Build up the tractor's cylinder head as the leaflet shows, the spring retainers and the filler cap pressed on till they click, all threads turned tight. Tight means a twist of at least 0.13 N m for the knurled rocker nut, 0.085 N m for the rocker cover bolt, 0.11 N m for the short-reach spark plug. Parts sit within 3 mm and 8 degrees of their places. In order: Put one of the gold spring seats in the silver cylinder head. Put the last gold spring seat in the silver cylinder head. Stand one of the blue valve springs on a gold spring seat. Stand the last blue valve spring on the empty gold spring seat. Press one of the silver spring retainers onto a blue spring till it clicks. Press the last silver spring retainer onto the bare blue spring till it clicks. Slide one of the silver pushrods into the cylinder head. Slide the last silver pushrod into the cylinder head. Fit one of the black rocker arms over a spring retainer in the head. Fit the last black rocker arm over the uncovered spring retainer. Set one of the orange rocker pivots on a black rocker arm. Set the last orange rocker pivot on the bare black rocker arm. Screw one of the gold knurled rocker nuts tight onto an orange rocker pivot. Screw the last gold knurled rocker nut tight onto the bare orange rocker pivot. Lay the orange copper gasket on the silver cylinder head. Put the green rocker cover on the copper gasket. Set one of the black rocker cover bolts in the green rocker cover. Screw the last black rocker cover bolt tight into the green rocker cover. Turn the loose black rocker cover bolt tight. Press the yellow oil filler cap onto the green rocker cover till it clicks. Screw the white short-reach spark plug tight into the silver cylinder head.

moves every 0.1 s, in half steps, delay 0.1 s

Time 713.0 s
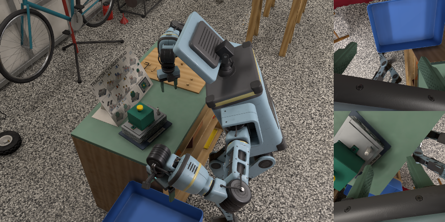C544 R494789586500600500595500531060e506745661 L486786431500600500435500576110e552764409

done
